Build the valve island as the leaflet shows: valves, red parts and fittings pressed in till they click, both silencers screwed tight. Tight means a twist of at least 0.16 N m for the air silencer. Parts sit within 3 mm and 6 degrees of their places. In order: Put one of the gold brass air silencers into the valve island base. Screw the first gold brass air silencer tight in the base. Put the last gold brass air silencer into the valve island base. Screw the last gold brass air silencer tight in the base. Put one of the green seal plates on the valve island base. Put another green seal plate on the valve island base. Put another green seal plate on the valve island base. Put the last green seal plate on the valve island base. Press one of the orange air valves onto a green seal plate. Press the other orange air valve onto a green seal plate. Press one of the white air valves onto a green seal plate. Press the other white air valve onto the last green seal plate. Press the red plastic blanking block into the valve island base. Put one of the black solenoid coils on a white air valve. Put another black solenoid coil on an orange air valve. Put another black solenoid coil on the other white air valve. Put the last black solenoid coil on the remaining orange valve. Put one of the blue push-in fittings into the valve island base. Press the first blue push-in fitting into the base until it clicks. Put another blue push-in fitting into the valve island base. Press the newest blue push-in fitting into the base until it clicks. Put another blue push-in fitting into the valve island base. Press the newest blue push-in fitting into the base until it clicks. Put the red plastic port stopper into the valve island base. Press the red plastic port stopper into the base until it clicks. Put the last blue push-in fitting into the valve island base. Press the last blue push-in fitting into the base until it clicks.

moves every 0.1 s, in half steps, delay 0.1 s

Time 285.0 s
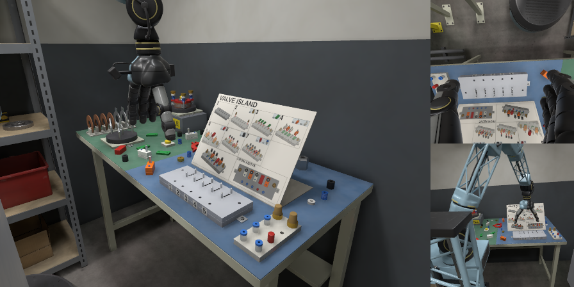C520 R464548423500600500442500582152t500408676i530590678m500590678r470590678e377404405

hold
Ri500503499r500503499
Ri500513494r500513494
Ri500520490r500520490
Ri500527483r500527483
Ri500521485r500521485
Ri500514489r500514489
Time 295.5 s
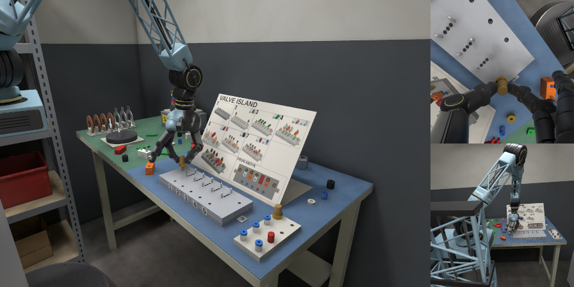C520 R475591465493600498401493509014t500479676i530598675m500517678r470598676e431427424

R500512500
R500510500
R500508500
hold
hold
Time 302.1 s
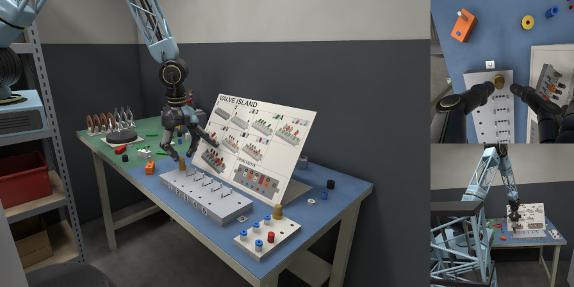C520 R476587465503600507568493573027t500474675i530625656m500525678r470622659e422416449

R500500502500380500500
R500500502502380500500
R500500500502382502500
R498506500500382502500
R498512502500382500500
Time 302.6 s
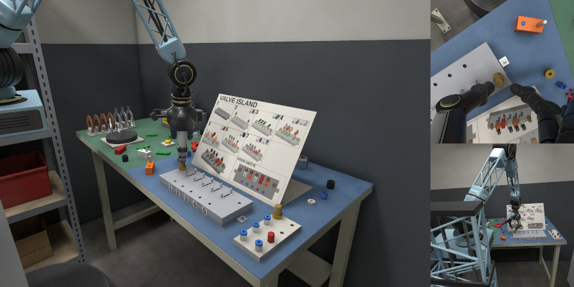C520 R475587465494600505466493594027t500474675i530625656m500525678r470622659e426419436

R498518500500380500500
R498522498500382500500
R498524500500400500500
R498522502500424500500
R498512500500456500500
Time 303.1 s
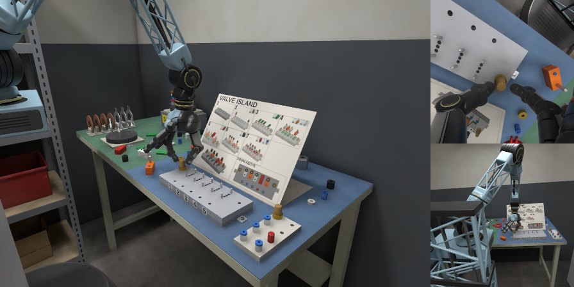C520 R475592465493600498403493522028t500474675i530625656m500525678r470622659e431426428

R500504500
R500500500500498500500
hold
Rr500503498
R500500500504502501500t500504500m500497500
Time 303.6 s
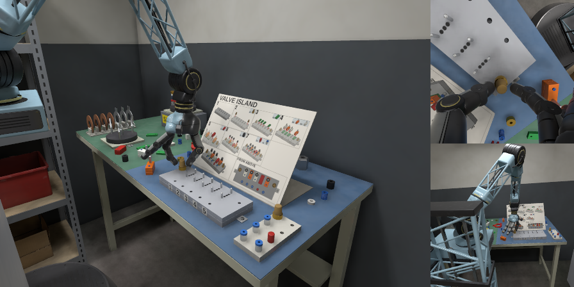C520 R475593465493600497401493509028t500474675i530625656m500525678r470623659e432427427

R502502498508502503500m500496500
Rt500504500
R502502498t500504500m500496500
R498502502t500504500m500496500
Rt500499500
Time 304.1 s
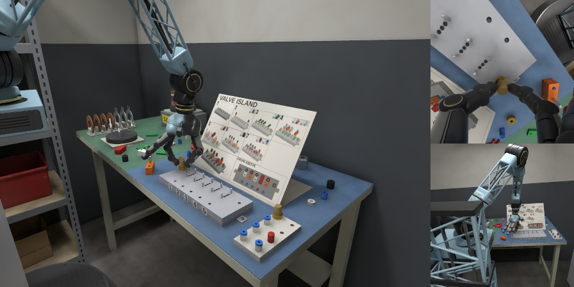C520 R475594465492600501401491509018t500478676i530625656m500519678r470625657e432428423

R498502498500504500500m500496500
R498502500500510500500t500504499i500499501m500496499
R500500500500520500500t500517494i500494505m500479491r500495505
R500500500500532500500t500528488i500493506m500464480r500493506
R500500500500552500500t500531484i500493506m500458474r500493506
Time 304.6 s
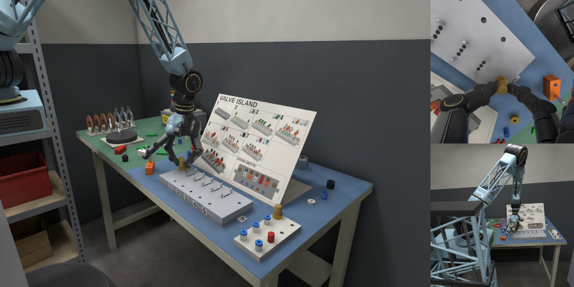C520 R475594465492600502403492523013t500480675i530621660m500516677r470621660e432427425

R498500500500574500500i500492506r500492506
R496500499500594500500t500531484i500492506m500458474r500492506
R496500501500608502500t500530485i500492506r500492506
R494500501500614502500i500492505r500492505
R494500503500616500500i500492505m500458475r500492505e485478558
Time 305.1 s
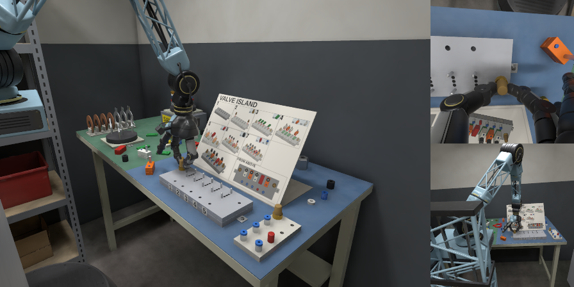C520 R476594464496600508452491587012t500480675i530609669m500516677r470609669e430424433

R492500503500616500500i500493504r500493504
R493500505500616500500i500493504r500493504
R493500505500616502500
R493500507500616502500
R493500509500616502500i500497501r500497501
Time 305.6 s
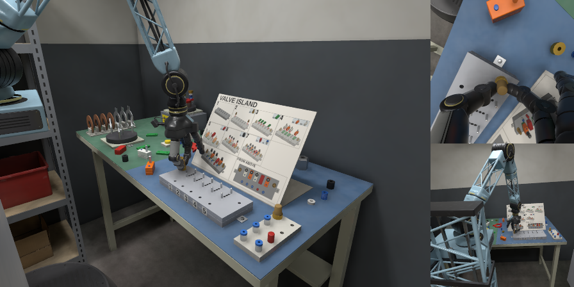C520 R476594464505600507552491585012t500480675i530600674m500516677r470600674e426420448

R493500511500616500500
R495500511500614500500i500497501m500458474r500497501
R496500513500612500500i500497501r500496501
R498500512500610500500
R500500512498608500500e480514608
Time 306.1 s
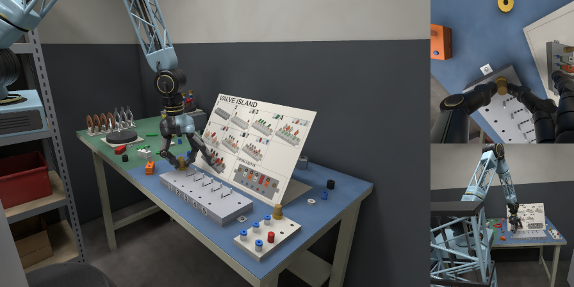C520 R475594463509600500600491500013t500480675i530595676m500516677r470594676e423419468

R500500514498606500500e480520611
R502500514500604500500e480524610
R504500512500604500500e481530603
R506500511500602500500e481536599
R506500511498600498500e480540595
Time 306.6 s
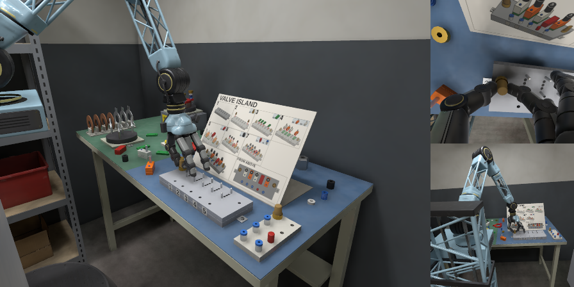C520 R474594463504600493559492419012t500480675i530595676m500516677r470594676e418426494

R505500509498598498500e483542587
R507500509500598500500e486544578
R507500507500598500500
R507500505500596500500
R506500503498596500500
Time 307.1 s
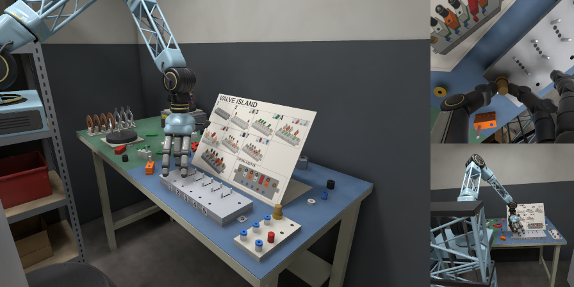C520 R474594464497600492475491404012t500481675i530595676m500517677r470594676e415437512

R506500503500596500500
R506500501500596498500
R504500501500588498500e500536534
R504500499500574500500
R504500499500548500500
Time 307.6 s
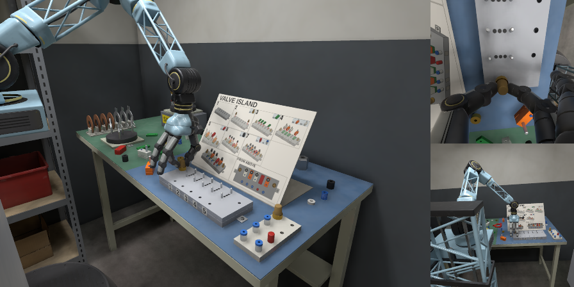C520 R475594465493600495417492446012t500481675i530595676m500517677r470594676e415445520

hold
R502498500500504500500
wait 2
R500498500t500525488m500462479
R500496500500498500500t500511496m500483493
R500492500500494500500t500499500m500499500
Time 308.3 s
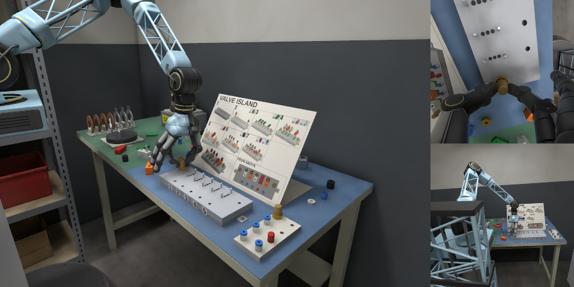C520 R475594465492600497410491458013t500480675i530595676m500517677r470594676e416447522

R500490500500486500500m500501500
R500484500500464500500
R500480500500442500500t500500499m500500499
R498480500500422500500t500498499i500502499m500501499r500502499
R500480500500408500500t500496500m500503499e484454470
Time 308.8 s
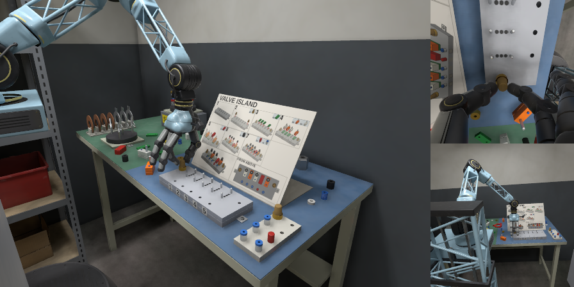C520 R475590465494600494433491427018t500479675i530595676m500520677r470594676e413440518

R500482500500400500500t500497500e487452463
R500486500500400500500t500497501i500513493m500503501r500513494e490450455
R500490500500400500500i500520488m500502501r500516491e495450446
R498496498500402500500t500498501i500520488r500519488e500454439
R500498500500404500500i500515489m500501500r500517488
